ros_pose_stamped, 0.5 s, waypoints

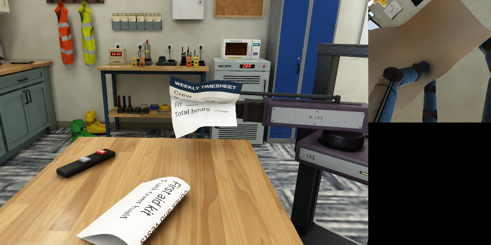R 519 -284 1048, 66 69 31, -49 8 87, 50, tips 0 -9 147, 70 40 147, -8 6 148. Camera 1148 289 1260, -65 -69 -31, -73 68 1
pose: {position: {x: 0.5188, y: -0.2840, z: 1.0476}, orientation: {x: 0.102, y: 0.581, z: 0.669, w: 0.452}}
gripper: {position: 0.0498}
thumb: {thumb_x: 0.0000, thumb_y: -0.0085, thumb_z: 0.1468}
index: {index_x: 0.0695, index_y: 0.0402, index_z: 0.1467}
middle: {middle_x: -0.0082, middle_y: 0.0056, middle_z: 0.1479}

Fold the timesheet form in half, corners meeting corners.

pose: {position: {x: 0.5148, y: -0.2879, z: 1.0137}, orientation: {x: 0.108, y: 0.637, z: 0.622, w: 0.443}}
gripper: {position: 0.0478}
thumb: {thumb_x: 0.0000, thumb_y: -0.0073, thumb_z: 0.1463}
index: {index_x: 0.0699, index_y: 0.0403, index_z: 0.1467}
middle: {middle_x: -0.0064, middle_y: 0.0042, middle_z: 0.1469}
